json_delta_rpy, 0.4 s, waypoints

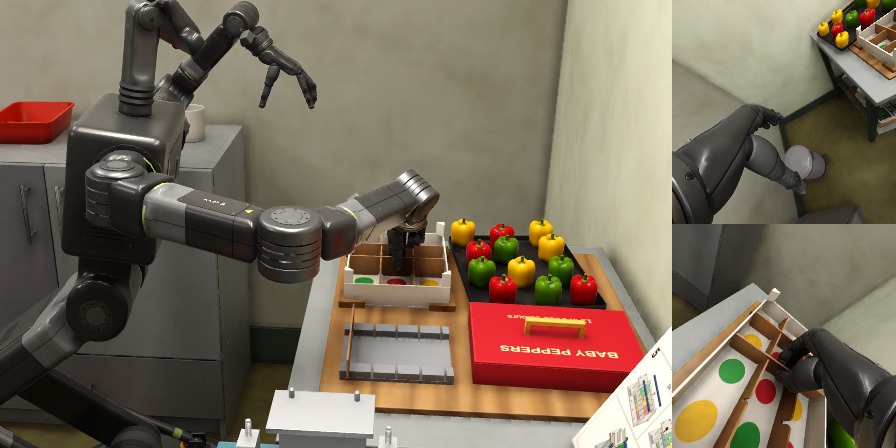R 546 -40 849, 0 10 -99, 5 99 10, 1, tips 14 39 124, 22 56 125, 4 55 125, -10 40 62, -19 35 59. L 324 433 1051, 0 0 -100, -100 0 0, 96, tips 15 12 123, 21 -106 124, 4 -106 125, -13 -107 122, -28 -104 102. Base. Camera 368 -1514 1517, 4 93 -37, 100 -4 1

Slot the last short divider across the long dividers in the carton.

{"right": {"position": {"x": 0.3, "y": -0.5, "z": 9.2}, "grip": 0.23, "thumb": {"thumb_x": 1.0, "thumb_y": -11.3, "thumb_z": 0.0}, "index": {"index_x": 0.5, "index_y": 9.7, "index_z": 0.0}, "middle": {"middle_x": 1.0, "middle_y": 10.7, "middle_z": 0.0}, "ring": {"ring_x": 0.0, "ring_y": 0.0, "ring_z": 2.0}, "little": {"little_x": -1.0, "little_y": 1.0, "little_z": 0.0}}, "left": {"position": {"x": -0.1, "y": 0.0, "z": 0.0}}, "base": {"forward": 0.3, "left": -0.4, "turn_left": 0.0}}
